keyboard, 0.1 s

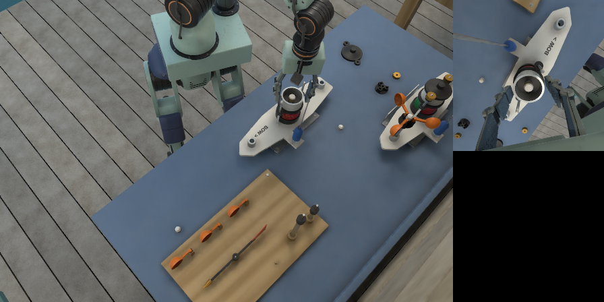R 190 854 635, 0 100 1, -100 0 4, 73. Base. Camera 1004, 0 88 47, 100 0 0

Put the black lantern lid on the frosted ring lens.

> r5
